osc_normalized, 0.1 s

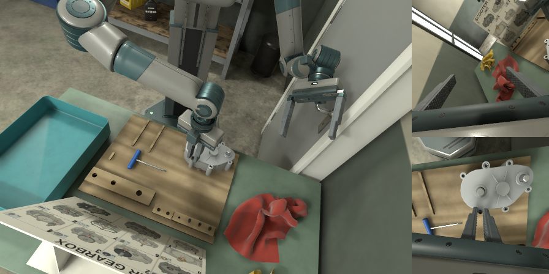R 622 -4 78, 1 0 -100, 59 80 0, 15. L 643 289 268, 88 -32 -36, -48 -55 -68, 128. Base. Camera 1041 -102 757, -58 17 -79, 4 98 18

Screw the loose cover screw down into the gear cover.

[0.000, 0.000, 0.000, 0.003, 0.005, 0.345, 0.77, 0.000, 0.000, 0.000, 0.000, 0.000, 0.000, -1.00, 0.000, 0.000, 0.000]
